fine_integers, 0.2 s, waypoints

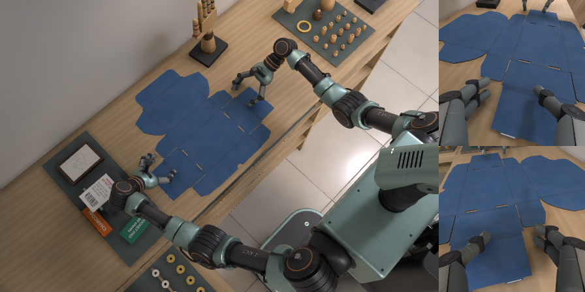R 635 -156 28, 13 73 -67, 98 -17 0, 71, tips 0 -45 145, 12 44 147, -12 44 147. L 641 246 29, 16 -74 -66, -98 -21 0, 72, tips 0 45 146, 12 -44 147, -12 -44 147. Base. Camera 158 432 1402, 27 -26 -93, -71 -71 -1
63476,-15614,2814,-18928,-15880,-8457,7146,0,-4462,14498,1152,4394,14657,-1151,4394,14657,64063,24569,2944,19138,-15512,8742,7150,0,4485,14614,1152,-4375,14688,-1151,-4375,14688,0,0,0

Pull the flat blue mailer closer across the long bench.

62500,-15661,1557,-18945,-15877,-8460,7180,0,-4465,14492,1152,4427,14638,-1151,4427,14638,63104,24600,1582,19148,-15517,8730,7208,0,4462,14614,1152,-4411,14689,-1152,-4411,14689,1,-6,1
